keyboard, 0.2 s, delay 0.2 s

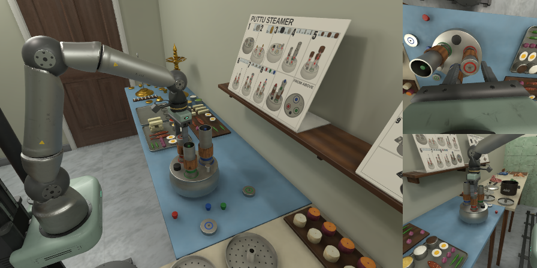R -95 455 728, 0 100 0, -53 0 85, 53. Base. Camera 1510, -2 52 85, 100 4 0

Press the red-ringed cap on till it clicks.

> r6
